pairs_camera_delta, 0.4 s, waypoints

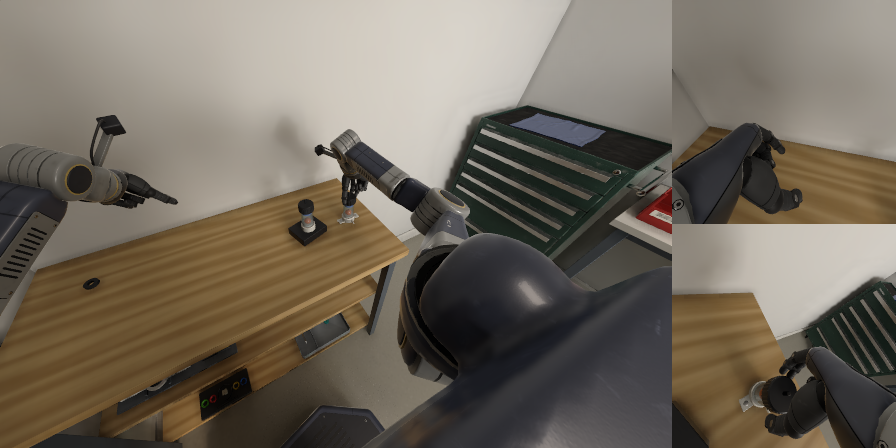R 49 -99 818, -10 83 56, 48 -45 75, 60, tips 15 9 125, 24 84 125, 6 84 126, -10 40 64, -21 39 58. L -420 -68 541, 31 26 92, 86 33 -38, 37, tips 15 -11 125, 15 -82 125, 7 -43 74, -10 -40 66, -21 -39 59. Base. Head -41 44. Camera 605, 0 -72 -70

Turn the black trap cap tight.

R: position x=-2 y=+0 z=+0 rotation rx=+0.3 ry=-33.7 rz=-32.6 grip=+1 thumb thumb_x=+0 thumb_y=+0 thumb_z=+0 index index_x=+0 index_y=+1 index_z=+0 middle middle_x=+0 middle_y=+0 middle_z=+0 ring ring_x=+0 ring_y=+0 ring_z=+2 little little_x=+0 little_y=+0 little_z=+1 | L: position x=+0 y=+0 z=+0 grip=+1 thumb thumb_x=+0 thumb_y=+0 thumb_z=+0 index index_x=+0 index_y=+0 index_z=+0 middle middle_x=+0 middle_y=+0 middle_z=+0 ring ring_x=+0 ring_y=-1 ring_z=-1 little little_x=+0 little_y=+0 little_z=+0 | base forward=+0 left=+0 turn_left=+0.0
